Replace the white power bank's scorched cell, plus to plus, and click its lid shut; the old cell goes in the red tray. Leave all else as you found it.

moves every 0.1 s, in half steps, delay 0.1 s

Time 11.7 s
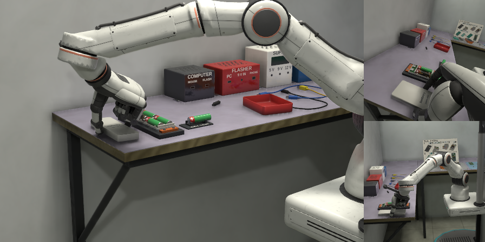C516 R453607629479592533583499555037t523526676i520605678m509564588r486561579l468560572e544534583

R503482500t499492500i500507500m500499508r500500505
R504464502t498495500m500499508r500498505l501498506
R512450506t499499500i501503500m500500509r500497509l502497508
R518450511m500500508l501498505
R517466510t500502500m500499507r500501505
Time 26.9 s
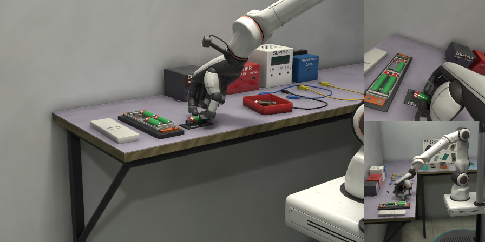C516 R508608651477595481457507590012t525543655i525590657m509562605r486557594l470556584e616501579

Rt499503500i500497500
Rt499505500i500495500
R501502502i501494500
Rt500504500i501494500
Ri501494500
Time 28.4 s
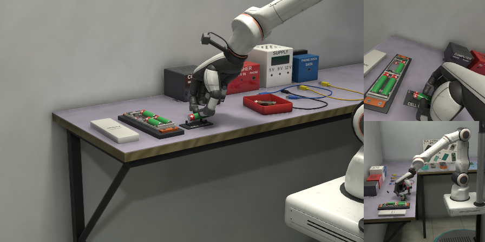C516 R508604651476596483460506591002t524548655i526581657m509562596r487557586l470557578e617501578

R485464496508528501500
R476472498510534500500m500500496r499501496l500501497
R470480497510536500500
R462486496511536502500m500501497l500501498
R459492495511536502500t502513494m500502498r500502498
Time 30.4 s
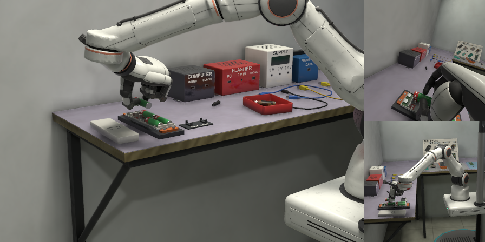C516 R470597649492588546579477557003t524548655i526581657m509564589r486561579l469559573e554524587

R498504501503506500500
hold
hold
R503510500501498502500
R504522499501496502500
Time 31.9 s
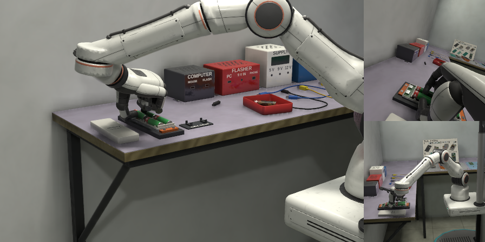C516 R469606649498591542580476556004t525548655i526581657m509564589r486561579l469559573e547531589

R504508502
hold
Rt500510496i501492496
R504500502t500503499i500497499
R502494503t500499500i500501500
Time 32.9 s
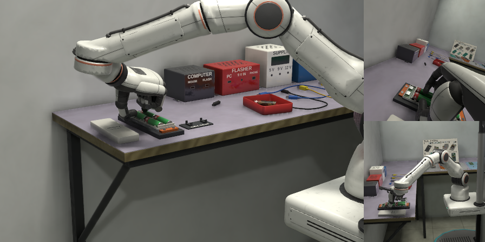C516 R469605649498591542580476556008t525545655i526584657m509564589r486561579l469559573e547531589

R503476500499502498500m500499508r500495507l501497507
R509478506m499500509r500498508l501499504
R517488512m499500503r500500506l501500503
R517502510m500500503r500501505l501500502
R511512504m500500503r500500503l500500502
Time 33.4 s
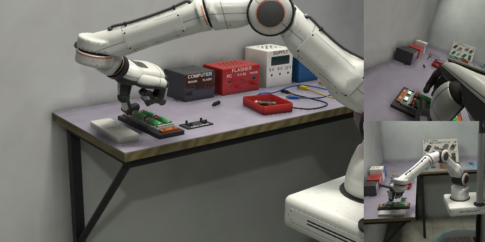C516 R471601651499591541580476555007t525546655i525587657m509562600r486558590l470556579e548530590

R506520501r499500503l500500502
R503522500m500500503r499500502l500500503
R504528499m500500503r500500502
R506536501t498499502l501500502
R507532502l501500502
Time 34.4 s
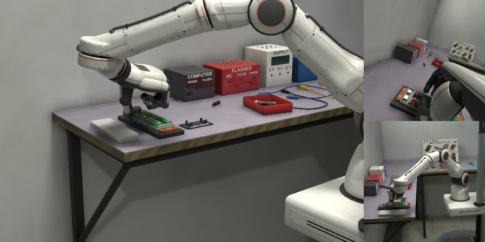C516 R472603651498592540580477555007t523546656i525587657m509562605r486557594l470556585e548529590

R509448451495500524500t501501499
R509472446494498522500t503503498
R508488464495498514500
R505494486t502502499
hold
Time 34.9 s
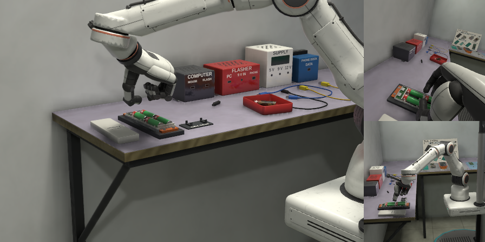C516 R472594640483592536582493557007t524546656i525587657m509562605r486557594l470556585e560519586

hold
hold
Rt500495505i498506508
Rt499479517i496525519
Rt500457522i495547520
Rt499450515i497548511
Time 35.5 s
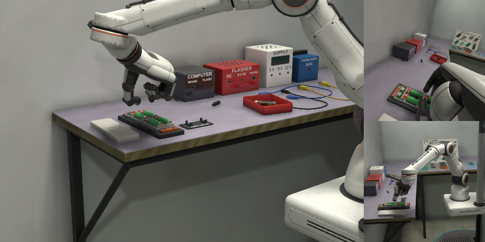C516 R472594640483592536582493557017t524541662i523595667m509562605r486557594l470556585e560519586

Rt500461504i501531502
Rt498479498i502516497
Rt498490498
hold
R502498499t499505501i500501500
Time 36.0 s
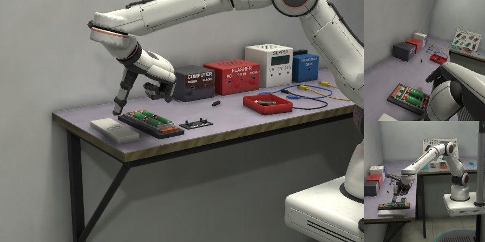C516 R472594640483592536582493557095t522487676i522643678m509562605r486557594l470556585e560519586

R490498493500502503500t500512501i500495500
R474498485t500513501i500491500
R455500473500502503500t500511500i500489500
R444504465498504504500t500511500i500490500
R440510463496504505500t499511500i499489500
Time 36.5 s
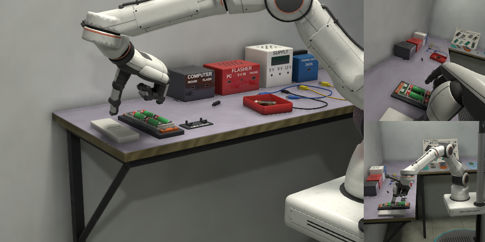C516 R467594637483592536583494555078t522499677i522633678m509562605r486557594l470556585e555523585

R442518466498502507500t500501500i499500500
R460526477499502506500t500506500i500495500m500500498r500500498l500500498
R479530486t500502500i500498500m499500500r499500500l500499500
R492520496i501497500m500500501l500499500
Rt500503500i500497500m500500501r500500501l500500501
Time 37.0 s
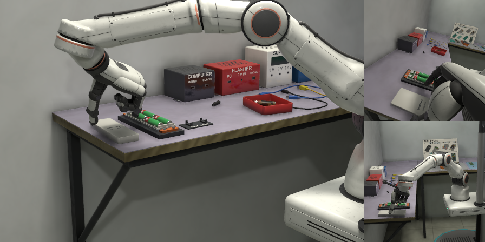C516 R454600629481592535585497553063t522509677i521624678m509562604r486557593l470556584e543535583

R503498500t500504500i500496500m500500499r500500499l501501499
Rt500499500i500501500m500500499r501500500l501501500
R504500499t500502500i500497500m500499500
R506516501t500504500i500497500m500500501r500500501
R506536501t500504500i500497500
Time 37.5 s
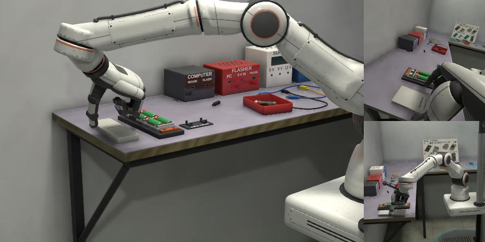C516 R453601629480592535585498553060t521511677i521622678m509562605r486557594l470556584e543535583

R504534502t500504500i500497500
Rt500504500i500496500
hold
Rt500499500i500496500
Ri500495500
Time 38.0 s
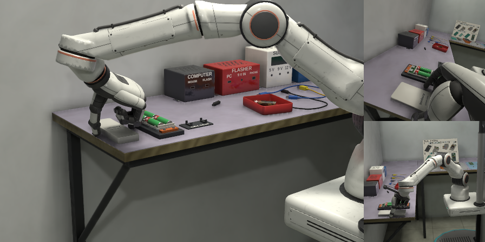C516 R454607629480592535585498553052t522516677i521616678m509562606r486557594l470556585e543535583

Ri500495500
Ri500495500
Ri500494500
Ri500494500
Ri500494500
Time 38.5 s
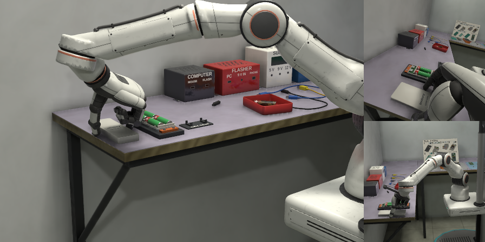C516 R454607629480592535585498553049t522515677i521609679m509562606r486557594l470556585e543535583

Ri500493500
Ri500493500
Ri500493500
Ri500493500
Ri500493500
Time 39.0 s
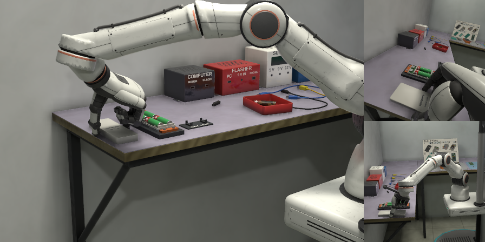C516 R454607629480592535585498553044t522515677i522599679m509562606r486557594l470556585e543535583

Ri500493500
Ri500492499
Rt500513499i501489497m500500499r500500499l500500499
Rt501528497i503478493m500500496r500500496l500500496
Rt502542492i505468487m500499495
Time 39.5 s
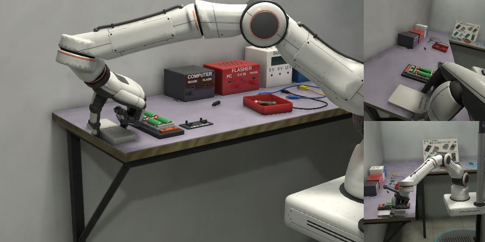C516 R454607629480592535585498553041t522514677i522591679m509562605r486557594l470556585e543535583

Rt503541492i505466486m500500495r500500496l501501496
Rt503543492i506464486m500500495r500500496l501501496
Rt503542492m500500496r500500496
Rm500500496r500501496l500501497
Rm500500496r500501496l500501497
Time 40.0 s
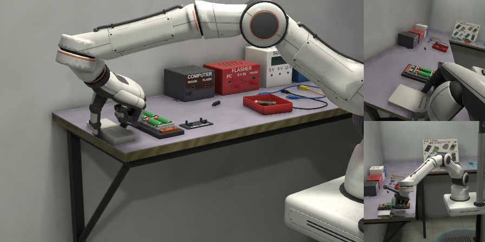C516 R454607629480592535585498553039t521517677i523591678m509562598r486557587l470557578e543535583

hold
R503482500m500500496r499501496l500501497
R504462499m500500496l500501497
R520446510
R538442524t504541492m500501497r500502498
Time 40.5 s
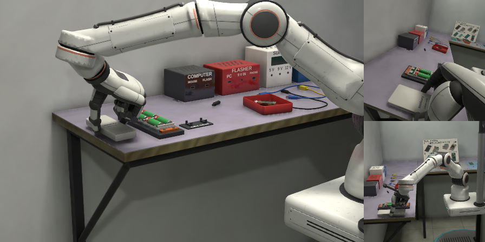C516 R454603629480592535585498553038t521517677i524591678m509562592r486558582l469559574e544534583

R560456540500498500500
R573480548
R581496552500498500500t505541492m500501499r499502499
R579500549500498500500
R560508537
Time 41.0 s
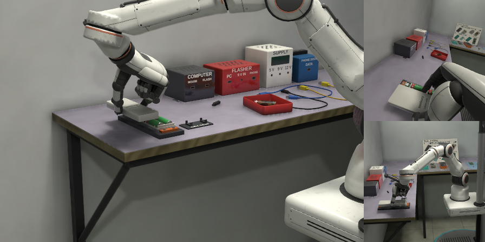C516 R469595640479592534584499555039t521517677i523591678m509563589r486560580l469559573e559520587

R540518523
R520516510500500497500
hold
R503498500
hold
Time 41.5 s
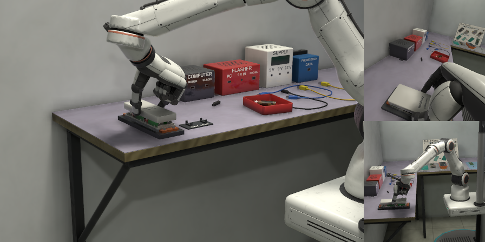C516 R478598646479592534583499556039t522517677i523591678m509564589r485561580l469559573e566515588

hold
R502506499
R503514498497502500500
R504516499
R503512500
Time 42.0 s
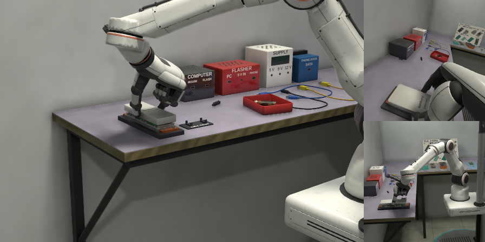C516 R478600646480592534583498555039t522517677i523591678m509564589r485561580l469559573e565516588

R503510500
R503510500t505541492
R504516499
R504526499
R504534499
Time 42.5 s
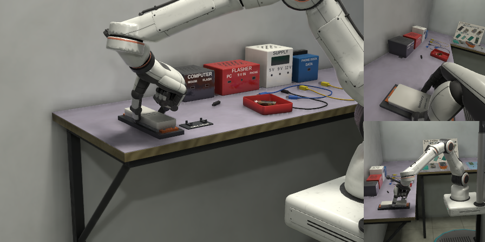C516 R478602646479592533584499555039t523517677i524591678m509564589r485561580l469559573e564516588

R504538499t501541492
R503538500
R503536500
R501520502
R502502503
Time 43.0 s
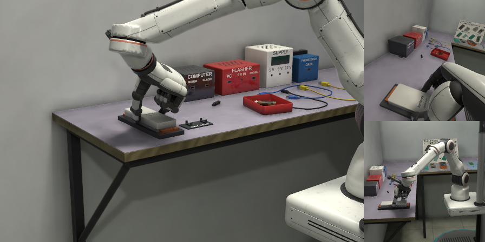C516 R478603645477591534583500555039t524517677i524591678m509564589r485561580l469559573e565515588

R502498503
R501498502
hold
hold
Rt501525497i502477493
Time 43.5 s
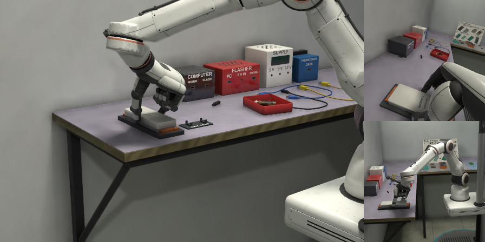C516 R478602646479592533584499555039t522518677i523591678m509564589r485561580l469559573e564516588

R503498500t500504500i500496499
Rt500499500i500501500
R503498500t500499500i500501500
Rt500499500i500502500
Rt500498500i500502500
R503498500t500496500i500510500m500499505r500498503l500499502
Rt500491499i500520499m500498510r501496505l501496504
R503496500t500489499i499523499m500498512r500497510l501497507
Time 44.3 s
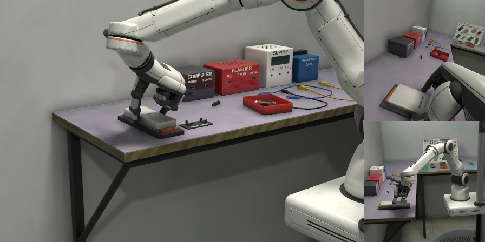C516 R478602646480592533584499555048t522512677i523599679m509563591r485560581l469558574e564516588

R500474497t500487500i499522499m500499510l501499504
R500448493t500487501i499518500m500500507r500500506l501500503
R512432469t500493500i499511500r500500503l501500502
R527434442t500499500r500500503
R539448421t500504500m500500501r500500503l500500502
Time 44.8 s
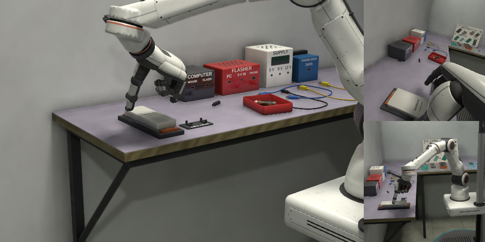C516 R479591641480592533584499555079t522495677i522629678m509562605r486557591l470556580e567514587

R544462415t500504500l500500503
R540476423t500505500
R532484439t500505500l501500503
R521492464
hold
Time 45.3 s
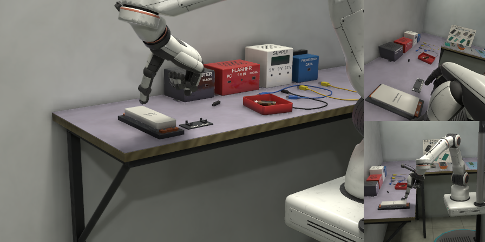C516 R489583622479592533584499555073t522502677i521630678m509562605r486557594l470555584e578508581

hold
hold
hold
hold
hold
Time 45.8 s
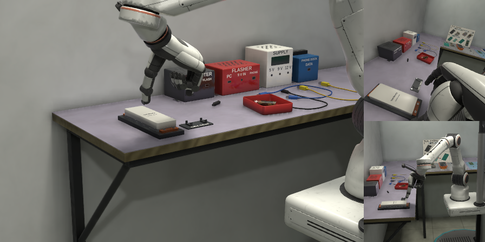C516 R489583621480592533584499555072t522503677i521630678m509562605r486557594l470556585e579508581

hold
hold
hold
hold
hold
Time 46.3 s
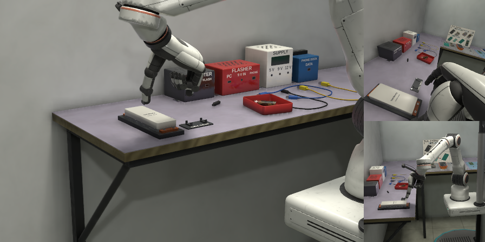C516 R489583621480592533584499555072t522503677i521630678m509562605r486557594l470556585e579508581

done
